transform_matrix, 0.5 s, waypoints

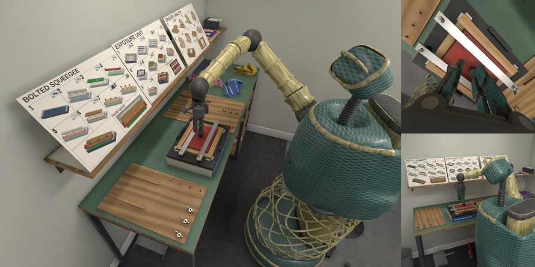R 669 -107 202, 0 0 -100, 17 -99 0, 28. Camera 602 747 937, 5 -74 -68, -100 -8 2
matrix: 0.986 0.167 0.004 0.669 0.167 -0.986 -0.004 -0.107 0.003 0.004 -1.000 0.202; gripper: 0.028

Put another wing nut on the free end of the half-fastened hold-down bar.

matrix: 0.980 -0.199 0.005 0.677 -0.199 -0.980 0.004 0.093 0.005 -0.005 -1.000 0.176
